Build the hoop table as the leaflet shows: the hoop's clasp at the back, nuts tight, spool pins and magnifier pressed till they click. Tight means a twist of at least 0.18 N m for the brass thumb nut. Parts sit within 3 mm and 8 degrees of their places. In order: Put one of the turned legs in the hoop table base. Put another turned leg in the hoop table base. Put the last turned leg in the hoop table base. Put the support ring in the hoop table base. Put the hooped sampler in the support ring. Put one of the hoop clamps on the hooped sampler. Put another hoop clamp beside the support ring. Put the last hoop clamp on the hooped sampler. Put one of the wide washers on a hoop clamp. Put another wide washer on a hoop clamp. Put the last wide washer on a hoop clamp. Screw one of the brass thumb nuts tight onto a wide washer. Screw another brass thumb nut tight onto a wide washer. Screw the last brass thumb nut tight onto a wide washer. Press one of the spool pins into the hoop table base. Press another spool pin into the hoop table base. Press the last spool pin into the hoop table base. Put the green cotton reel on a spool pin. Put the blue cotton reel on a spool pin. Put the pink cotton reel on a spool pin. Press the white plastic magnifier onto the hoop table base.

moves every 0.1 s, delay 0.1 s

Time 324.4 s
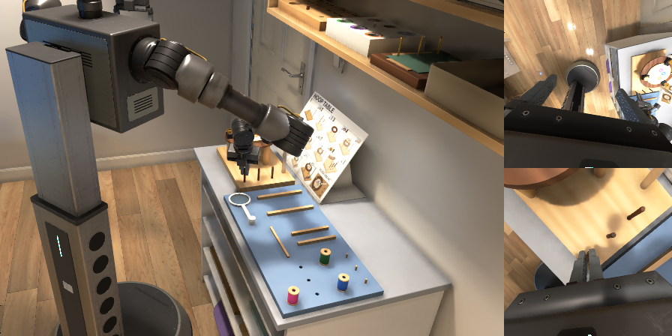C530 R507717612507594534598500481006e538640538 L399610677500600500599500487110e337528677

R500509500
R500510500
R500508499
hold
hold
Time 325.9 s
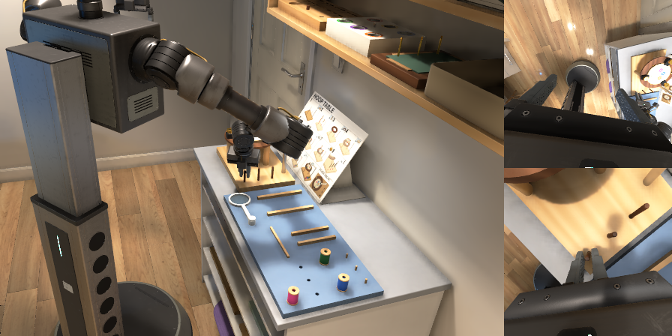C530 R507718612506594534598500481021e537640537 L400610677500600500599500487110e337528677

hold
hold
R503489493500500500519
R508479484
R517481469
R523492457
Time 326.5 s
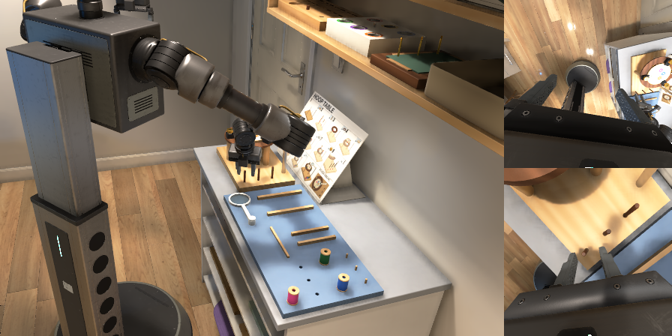C530 R508714609507594534598500481041e539637534 L400610678500600500599500487110e337528677

R526498451
R526500450
R527500450
R527499451
R526499452
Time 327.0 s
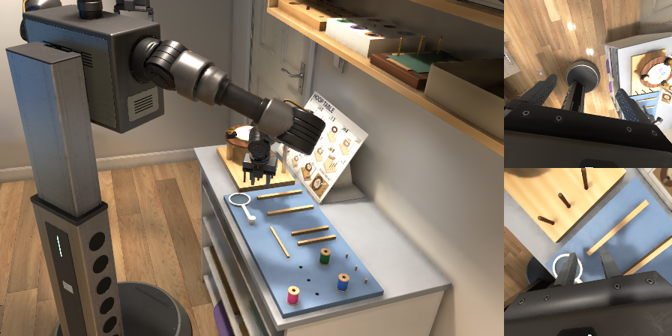C530 R522712585506594534598500481041e540621508 L400610677500600500599500487110e337528677

R526499451
R527499450
R527499450
R527500451
R527500450
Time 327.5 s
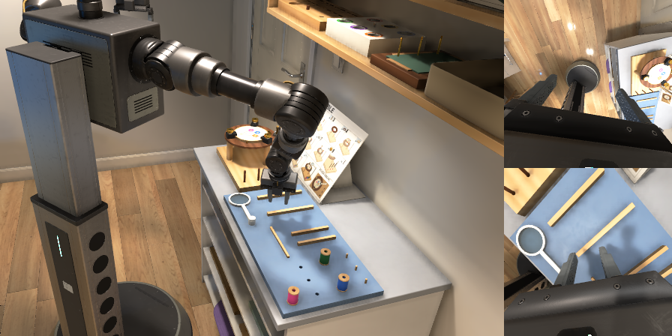C530 R537711559506594534598500481041e537600493 L400610677500600500599500487110e337528677

R527499450
R526499451
R526500450
R526500450
R527500451e496493495
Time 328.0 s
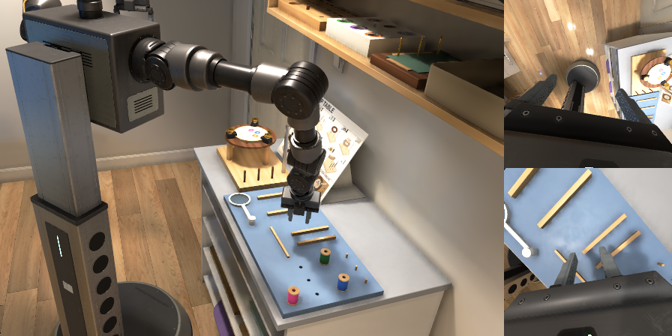C530 R551711534506594534598500481041e535588489 L400610677500600500599500487110e337528677

R526500453
R523499458
R518499464
R514500473
R510500482
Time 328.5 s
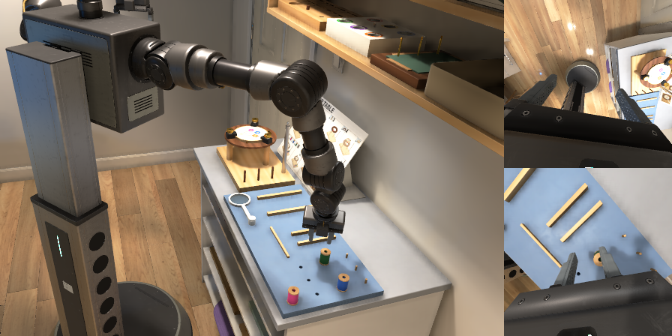C530 R564711511506594534598500481041e534586487 L400610677500600500599500487110e337528677

R505500490
R502500497
hold
hold
hold
hold
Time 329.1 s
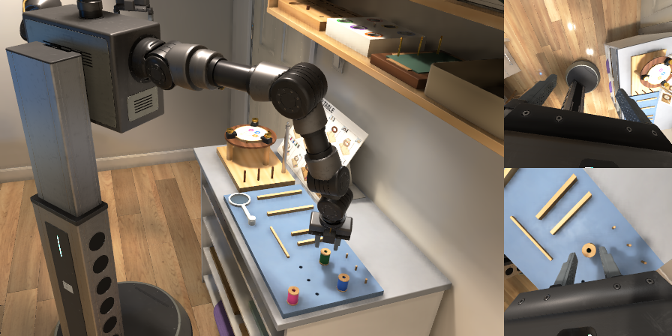C530 R567711506506594534598500481041e534588487 L400610677500600500599500487110e337528677

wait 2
R501508502
R501517503
R501521503
R501520501
R500516500
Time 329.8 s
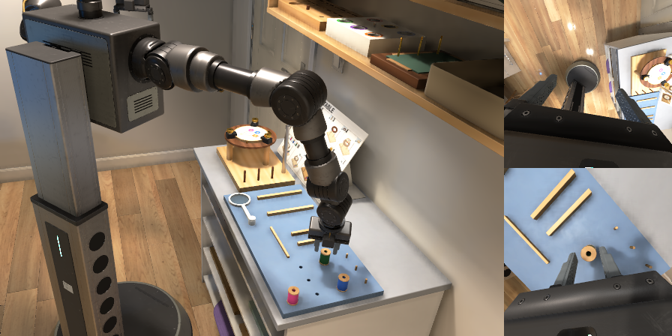C530 R568717507506594534598500481041e535593488 L400610677500600500599500487110e337528677

R499512500
R499506499
hold
R500500500
hold
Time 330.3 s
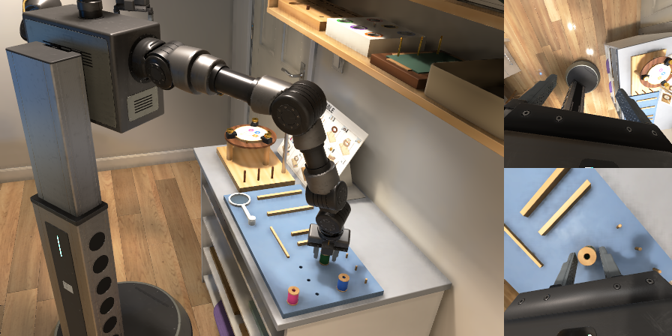C530 R568722507506594534598500481041e535598489 L400610677500600500599500487110e337528677

hold
R500500500500500499460
hold
R499499500500500500500
hold
R500500500
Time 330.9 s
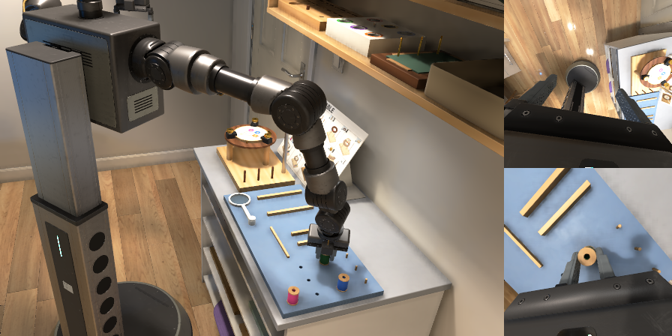C530 R568722507507594534598500481029e535598489 L400610677500600500599500487110e337528677

hold
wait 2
R500486500
R499471502
R496464512
R492468526
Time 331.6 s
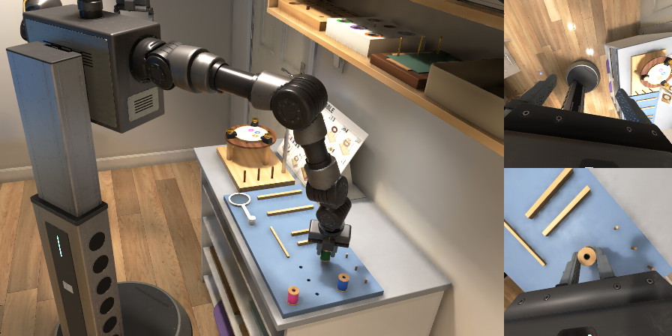C530 R568716507507594534598499481029e535593488 L400610677500600500599500487110e337528677

R489480539
R487492547
R486498551
R486499552
R485499552
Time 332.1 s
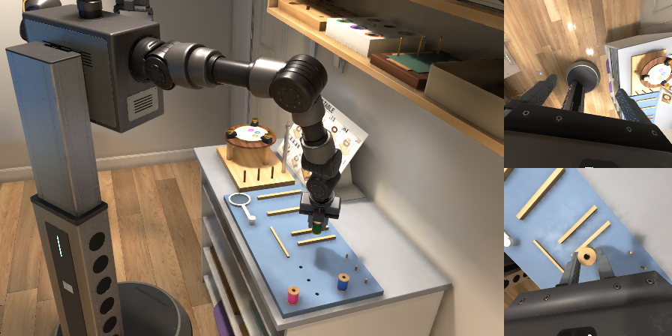C530 R562707527507594534598499481029e534585488 L400610677500600500599500487110e337528677

R484498552
R484498552
R485499552
R486499552
R486499552
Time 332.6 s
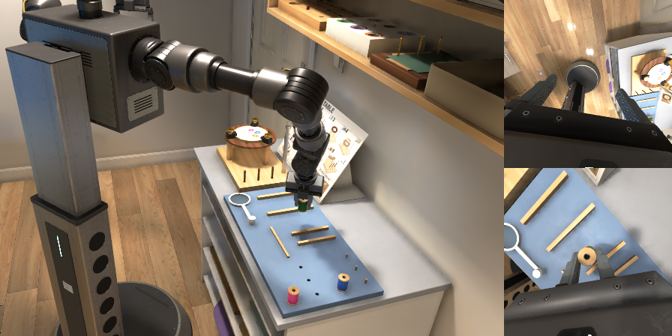C530 R553707554507594534598500481029e537594491 L399610677500600500599500487110e337528677

R485498552
R485498552
R485498552
R485499552
R486499552e508531540
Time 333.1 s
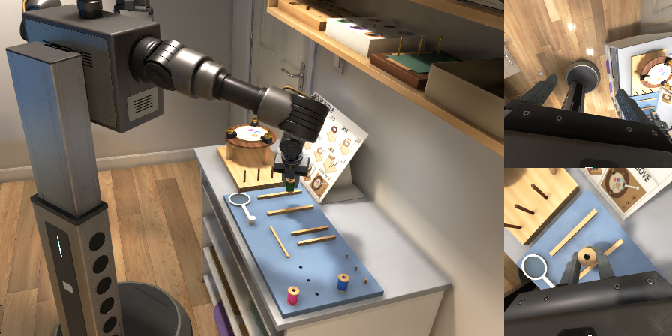C530 R545706581507594534598500481029e540612502 L400610677500600500599500487110e337528677

R485499552
R486498551
R486499548
R487499543
R489499536
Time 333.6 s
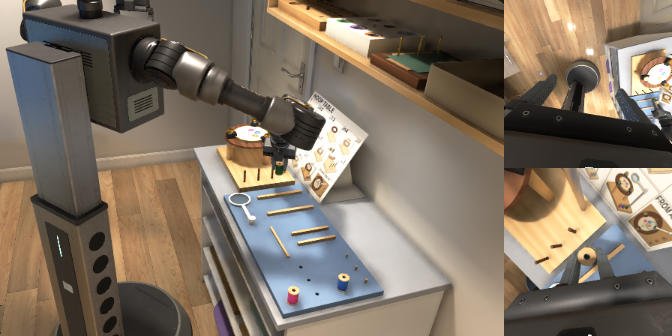C530 R537706607507594534598500481029e542627525 L400610677500600500599500487110e337528677

R492499526
R494499519
R497499510
hold
hold
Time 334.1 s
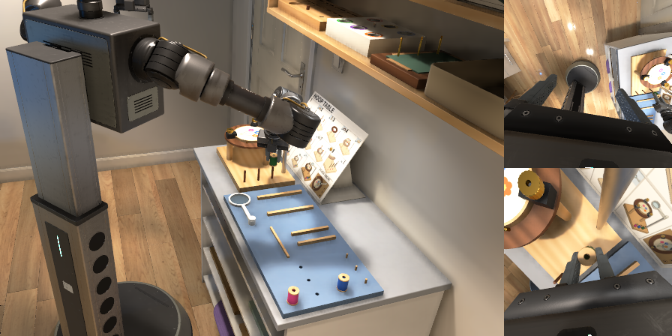C530 R533705620507594534598500481029e542632538 L400610677500600500599500487110e337528677

hold
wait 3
R500504500
R500508500
R500510500
R501508500
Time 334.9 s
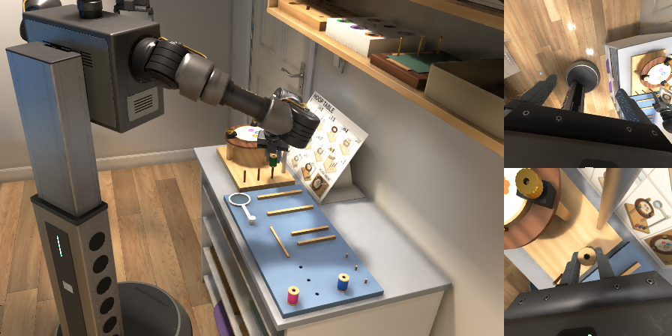C530 R532707620507594534598500481029e541633538 L400610677500600500599500487110e337528677

hold
hold
R499500500
hold
hold
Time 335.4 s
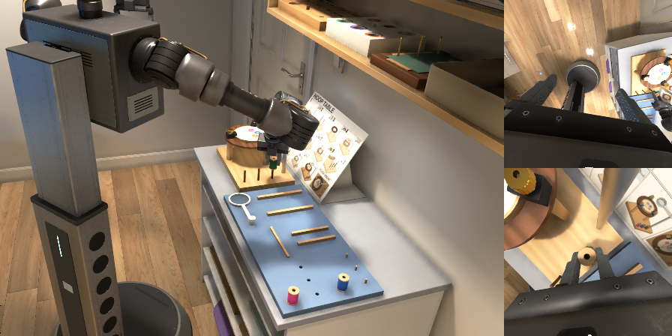C530 R533709620507594534598500481029e541634538 L400610677500600500599500487110e337528677

R500510500
R500519500
R500522499
R500519500
R500515500
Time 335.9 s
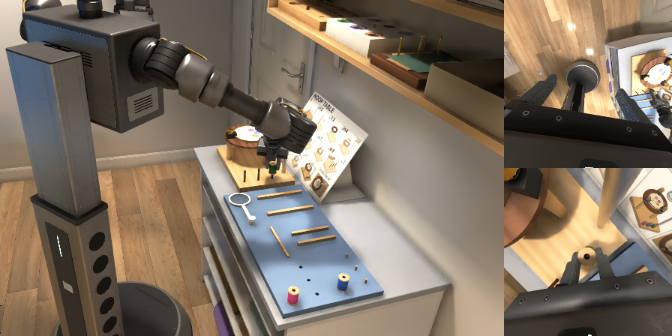C530 R533715620507594534598500481029e539637538 L400610677500600500599500487110e337528677

R500511500
R500506499
hold
hold
hold
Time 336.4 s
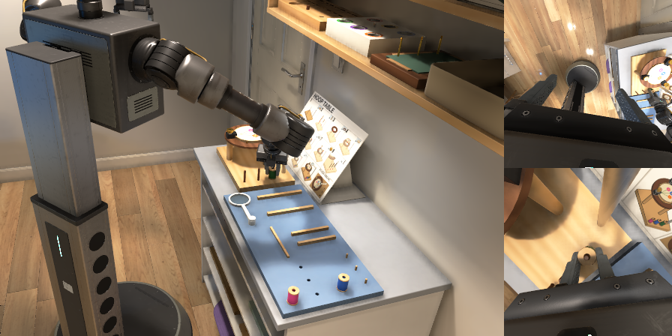C530 R533720620507594534598500481029e538639537 L400610677500600500599500487110e337528677

R500501500500500500511
hold
hold
hold
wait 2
R501485497
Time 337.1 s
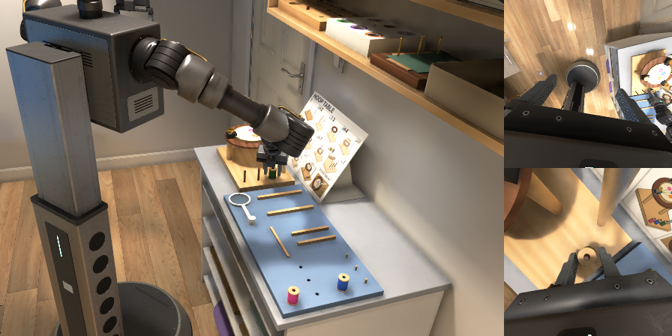C530 R533720620507594534598500481040e538639537 L400610677500600500599500487110e337528677

R502472491500500500503
R508474474
R512486457
R515495447
R516499444
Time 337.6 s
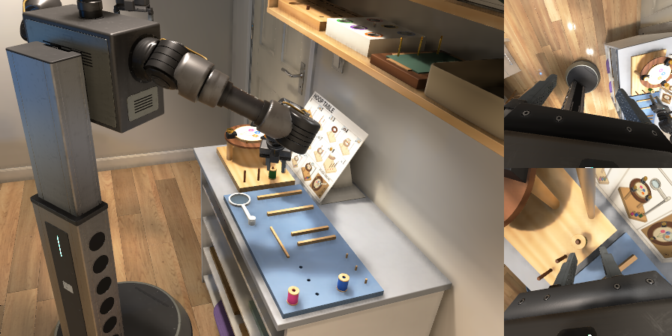C530 R536711611507594534598499481043e541632527 L399610678500600500599500487110e337528677

R516500445
R516500445
R515499445
R515499445
R516500444
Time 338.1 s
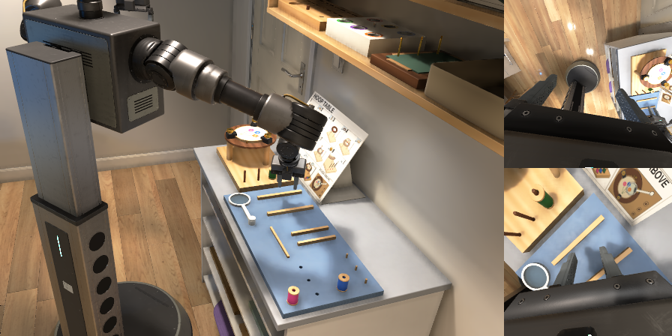C530 R545711582507594534598500481043e540615503 L400610677500600500599500487110e337528677

R516500444
R516500445
R516500445
R516500445
R516500444
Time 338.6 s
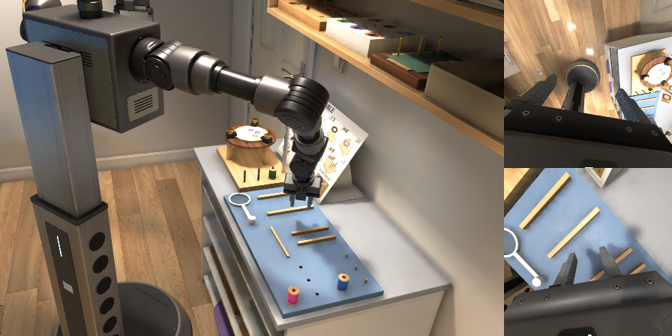C530 R554711553507594534598500481043e537596492 L400610677500600500599500487110e337528677

R516500445
R516500445
R516500445e496491495
R516500445e496497494
R516500444
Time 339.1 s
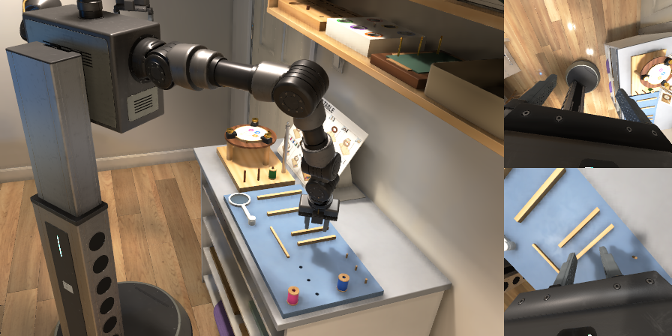C530 R563711524507594534598500481043e535587489 L400610677500600500599500487110e337528677

R516500444
R515501445
R515500447
R514501452
R512500459
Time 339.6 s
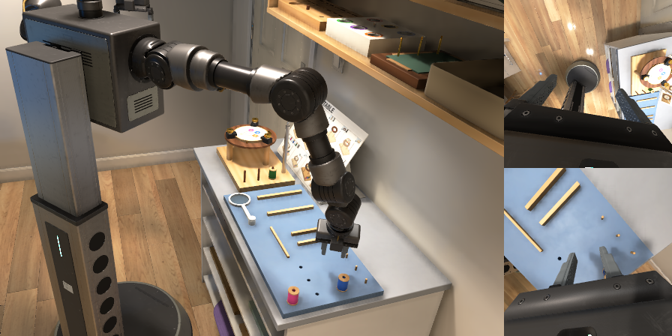C530 R572711495507594534598500481043e534591487 L400610677500600500599500487110e337528677

R508501470
R506500479
R503500489
hold
hold
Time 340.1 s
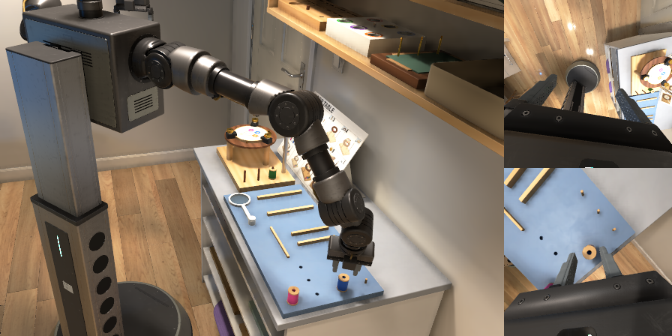C530 R577711481506594534598500481043e534601487 L400610677500600500599500487110e337528677

hold
hold
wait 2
R500508500
R500517500499500500500
R500522500
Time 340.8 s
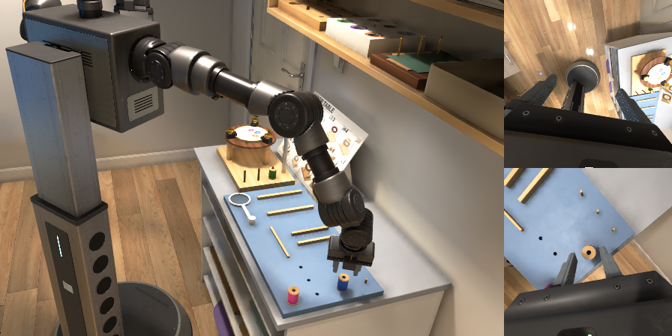C530 R577712481507594534598500481043e534602487 L400610677500600500599500487110e337528677

R501520500
R500516500
R499512499
R500506500500500500500
hold
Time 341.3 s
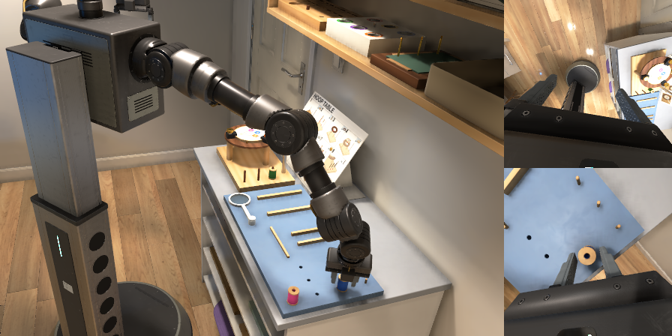C530 R577721481507594533598500481043e532614488 L400610677500600500599500487110e337528677

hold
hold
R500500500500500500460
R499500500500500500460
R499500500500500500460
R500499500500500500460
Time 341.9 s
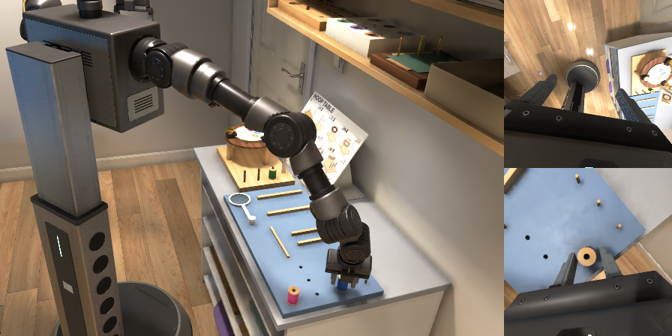C530 R577722481506594533598500481040e532615488 L400610677500600500599500487110e337528677

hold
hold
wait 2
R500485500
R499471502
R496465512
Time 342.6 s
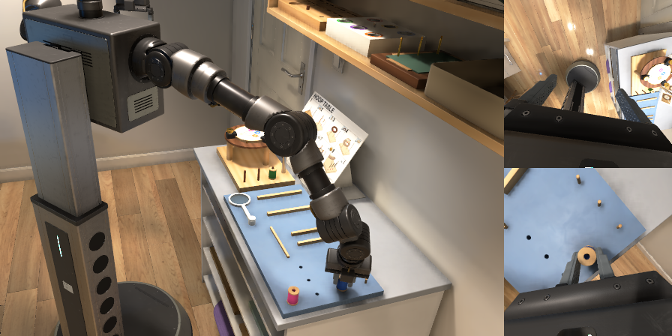C530 R577720481506594533598500481029e532612488 L400610677500600500599500487110e337528677

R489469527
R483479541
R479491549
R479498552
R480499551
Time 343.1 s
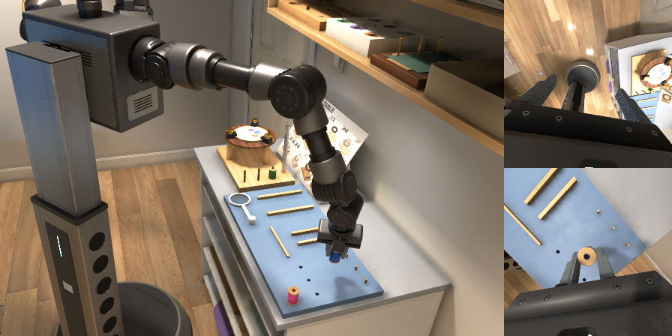C530 R570708496507594533598500481029e534587487 L399610677500600500599500487110e337528677

R480499552
R480498551
R479498552
R479498551
R479499552
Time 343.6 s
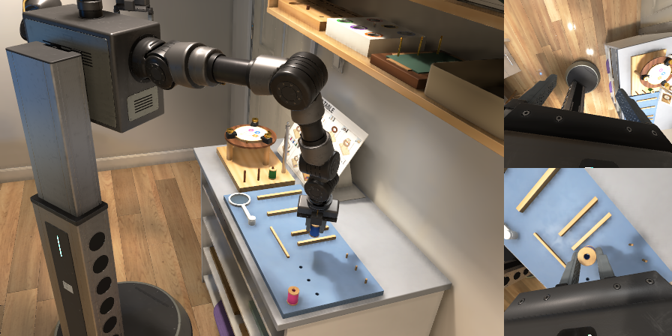C530 R559707522507594533598500481029e534582488 L400610677500600500599500487110e337528677

R480499551
R480499551
R480499552
R480499551
R479499552
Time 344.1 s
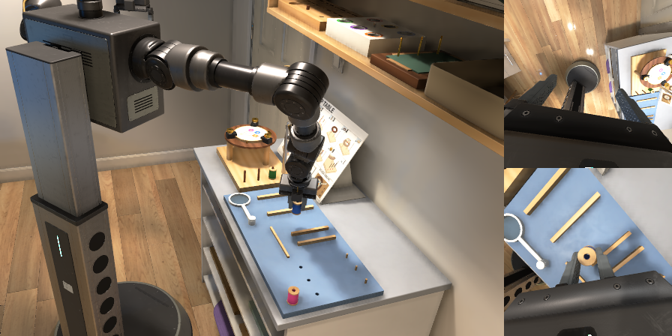C530 R548707549506594533598500481029e536590490 L400610677500600500599500487110e337528677

R479499552
R480499551
R480498551
R480499552
R479499552
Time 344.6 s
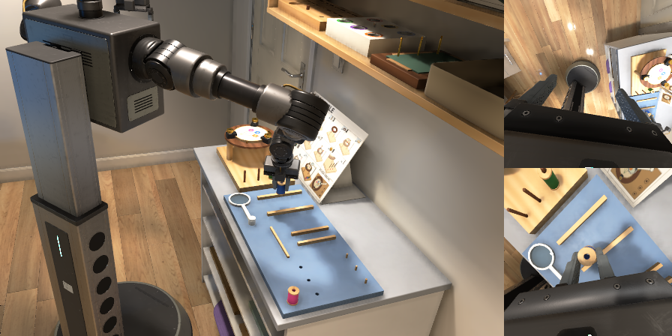C530 R536706576506594534598500481029e539609499 L400610677500600500599500487110e337528677

R479499552
R480499551
R481499549e503529551
R482498544e502522548
R485499537e500516541
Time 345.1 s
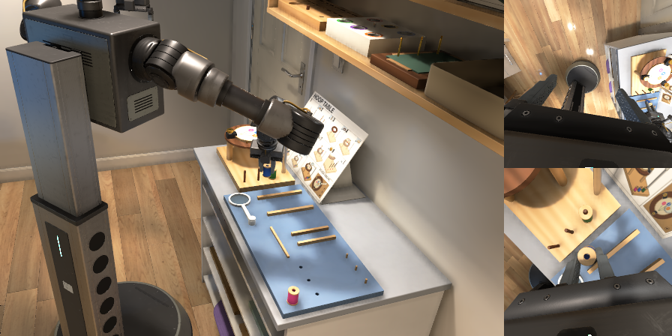C530 R525706603506594534598500481029e541629522 L400610677500600500599500487110e337528677

R488499528
R492499519
R496499510
hold
hold
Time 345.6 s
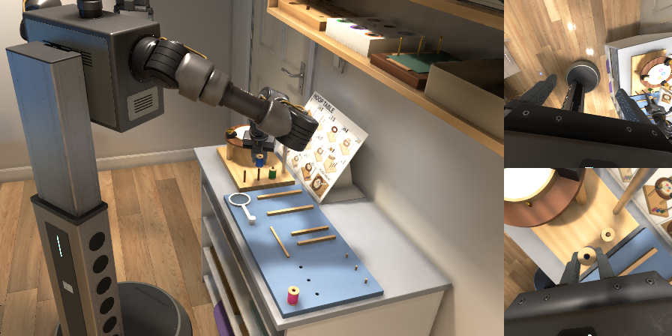C530 R520705616506594533598500481029e540634537 L400610677500600500599500487110e337528677

hold
hold
hold
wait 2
R500504499
R499508498
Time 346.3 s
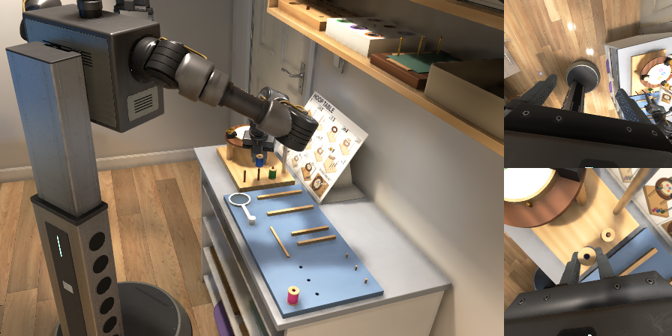C530 R520705616506594533598500481029e540634537 L400610677500600500599500487110e337528677

R499510499
R500508500501500499500
R500504500
hold
hold
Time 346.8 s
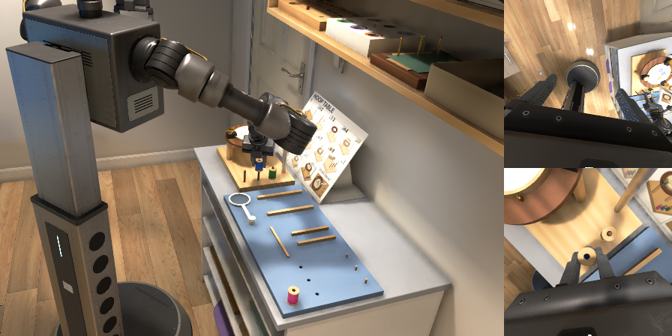C530 R520709615507594534598499481029e539636536 L400610677500600500599500487110e337528677

R500510500
R500520500
R500522500
R500519500
R499515500
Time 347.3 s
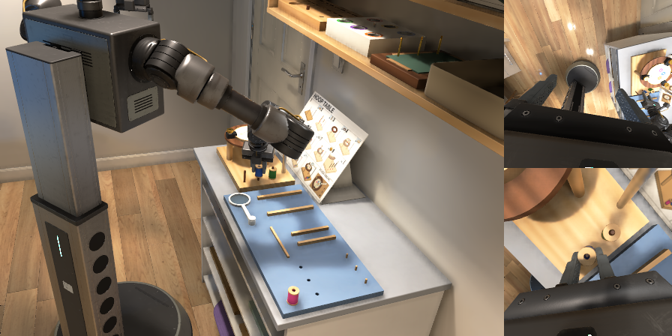C530 R520716616507594534598499481029e538639535 L400610677500600500599500487110e337528677

R499511500500500500500
R500506500
R500502499
hold
hold
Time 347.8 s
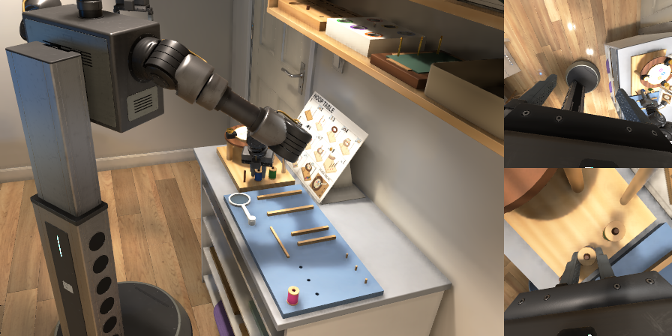C530 R519720616507594534598500481029e536642534 L399610677500600500599500487110e337528677

hold
R500501500500500500511
hold
hold
hold
hold
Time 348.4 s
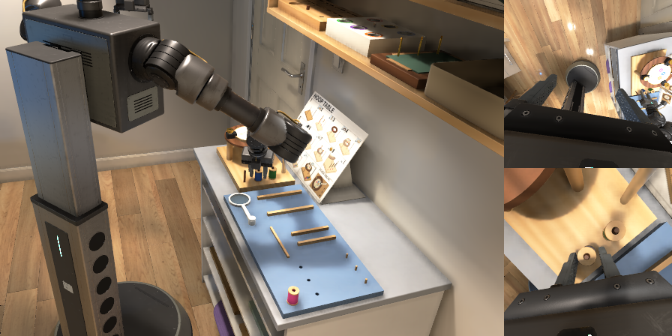C530 R519720615507594534598500481040e536642534 L400610677500600500599500487110e337528677

R500499500
hold
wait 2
R501486497500500500503
R501473492
R503475476
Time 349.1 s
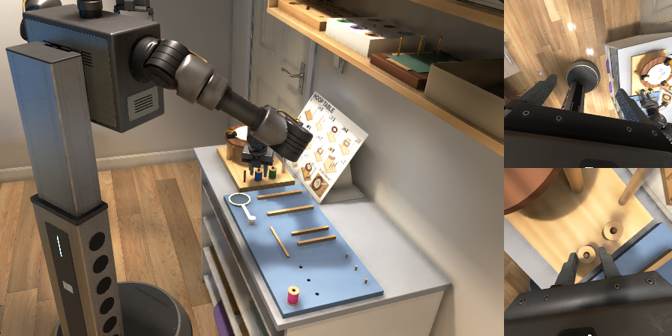C530 R520716615507594534598500481040e537641534 L400610677500600500599500487110e337528677

R504486459
R506494447
R507498445
R507500445
R506500446
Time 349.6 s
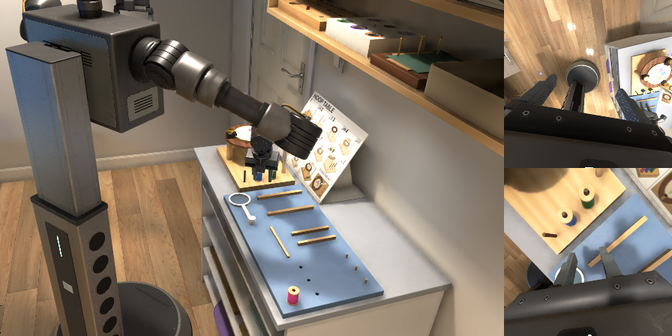C530 R523711592507594534598499481043e539628515 L400610677500600500599500487110e337528677

R506499446
R507499445
R507500445
R507500445
R507500445
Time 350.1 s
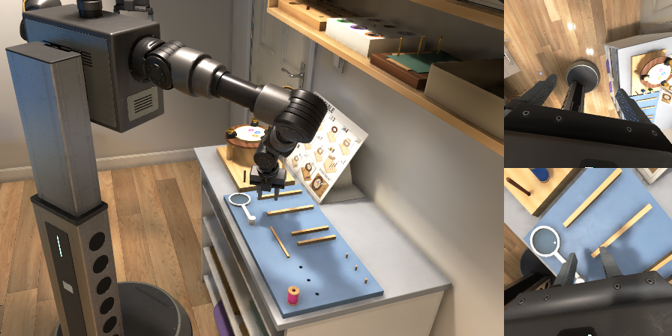C530 R527711563507594534598500481043e537606494 L400610677500600500599500487110e337528677

R507500445
R507500446
R506500446
R507500445e496480496
R507500446
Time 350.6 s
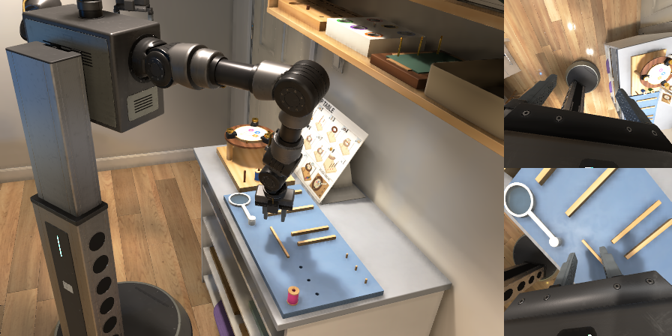C530 R531711534507594534598500481043e536587490 L400610677500600500599500487110e337528677

R507500447
R506500445
R506500445
R506500446
R506501446
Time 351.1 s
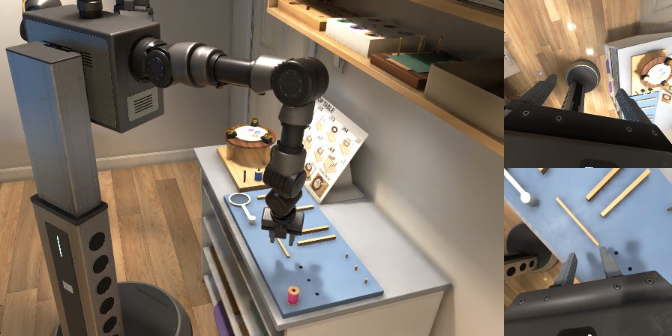C530 R536711506507594534598500481043e535583489 L400610677500600500599500487110e337528677

R507501445
R507500446
R506500448
R506501454
R505501461
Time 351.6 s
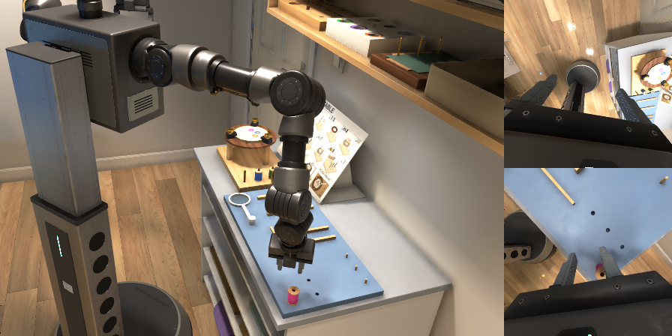C530 R540711478506594534598500482043e534591487 L400610677500600500599500487110e337528677

R503500471
R502500480
R501500490
hold
hold
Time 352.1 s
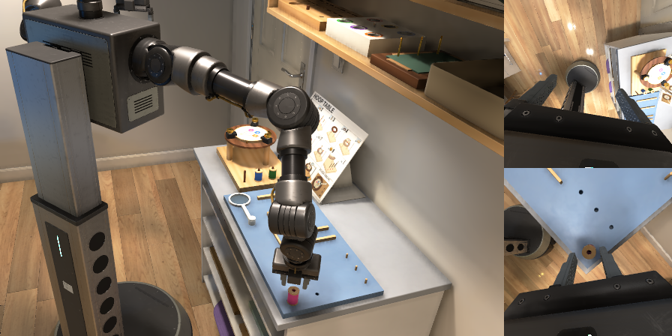C530 R541711466507594534598500481043e532600484 L400610677500600500599500487110e337528677

hold
hold
hold
R500509500
R500517500499500501500
R500521500
